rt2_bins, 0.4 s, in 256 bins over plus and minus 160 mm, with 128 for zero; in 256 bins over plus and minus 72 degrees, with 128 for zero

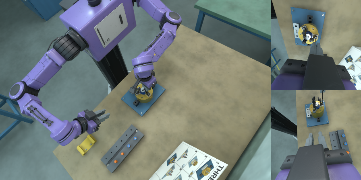R 383 -354 192, 0 71 -71, 100 0 0, 20. L 446 -117 172, 0 0 -100, 100 -7 0, 3. Base. Camera 715 -342 898, -38 22 -90, 74 66 -15

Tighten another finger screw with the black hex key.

0 128 128 128 128 128 128 200 128 128 132 128 128 139 254 128 128 128
